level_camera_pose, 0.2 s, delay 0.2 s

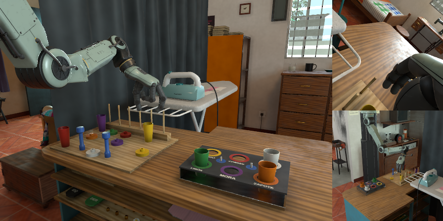R -71 197 880, 1 100 0, 96 -1 -26, 60, tips 20 17 149, 31 96 150, 8 96 150, -13 49 79. Base. Camera 349, 0 23 97, 100 1 0
R482549470501600500596499474060t500500500i500500500m500500500r500500500 B500500500

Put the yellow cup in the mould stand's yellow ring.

R481560471500600500595500468060
